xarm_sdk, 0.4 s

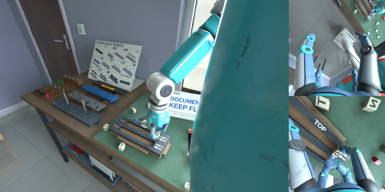R 260 -419 62, 0 -1 -100, -100 2 0, 73, tips 0 -103 101, 17 0 125, 0 -17 79, -17 0 125. L 348 -67 477, 0 0 -100, 0 -100 0, 126, tips 0 73 123, 73 0 123, 0 -73 123, -73 0 123. Base. Head -60 32. Camera 121 -78 466, 42 -73 -53, -87 -50 0
right.set_servo_cartesian([260.1, -419.2, 62.0, -179.9, -0.8, -90.9])
right.set_gripper_position(489)
right.move_thumb(0.0, -103.3, 100.9)
right.move_index(16.7, 0.0, 124.5)
right.move_middle(0.0, -17.4, 79.3)
right.move_ring(-16.6, 0.0, 124.5)
left.set_servo_cartesian([348.0, -66.7, 477.3, -180.0, 0.1, 0.0])
left.set_gripper_position(850)
left.move_thumb(0.0, 72.7, 123.1)
left.move_index(72.8, 0.0, 123.1)
left.move_middle(0.0, -72.8, 123.1)
left.move_ring(-72.8, 0.0, 123.1)
base.move(0.0, 0.0, 0.0)
head.move(-60.0, 32.1)

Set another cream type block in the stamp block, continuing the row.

right.set_servo_cartesian([260.1, -419.3, 62.2, -179.9, -0.8, -90.9])
right.set_gripper_position(491)
right.move_thumb(0.0, -104.3, 100.9)
right.move_index(21.3, 0.0, 124.4)
right.move_middle(0.0, -17.2, 79.7)
right.move_ring(-21.1, 0.0, 124.4)
left.set_servo_cartesian([347.8, -66.8, 477.4, -180.0, 0.1, 0.0])
base.move(-0.1, 0.0, 0.0)
